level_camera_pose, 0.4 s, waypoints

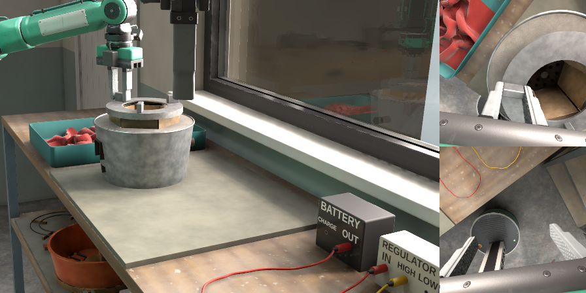R -36 108 639, 0 100 0, 7 0 -100, 110. L -240 300 1476, 0 100 0, 85 0 -52, 29. Base. Camera 507, 1 28 96, 100 -3 0
R491527410500600500507500400110 L440575619500600500585500448029 B500500500

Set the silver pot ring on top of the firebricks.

L440577619501600499585499448000
